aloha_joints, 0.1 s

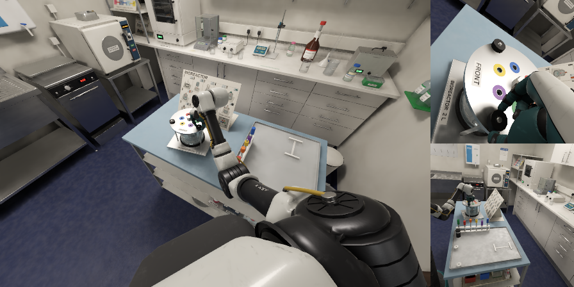R joints 36 1 91 17 -93 -21, 587 -187 182, 0 0 -100, 89 46 0, 18, tips 14 24 124, 15 68 125, 6 45 70, -10 42 62, -22 41 56. Torso joints 449. Base. Head -25 50. Camera 63 -36 688, 58 -27 -77, -42 -91 0
[0.633, 0.015, 1.588, 0.293, -1.626, -0.375, 0.19, 0.014, 0.024, 0.124, 0.015, 0.068, 0.125, 0.006, 0.045, 0.070, -0.010, 0.042, 0.062, -0.022, 0.041, 0.056, 0.449, 0.000, 0.000, 0.000, -0.437, 0.871]

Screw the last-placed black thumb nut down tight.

[0.634, 0.014, 1.586, 0.292, -1.626, -0.375, 0.18, 0.003, 0.025, 0.124, 0.026, 0.066, 0.125, 0.006, 0.045, 0.069, -0.010, 0.042, 0.062, -0.021, 0.041, 0.055, 0.449, 0.000, 0.000, 0.000, -0.435, 0.872]
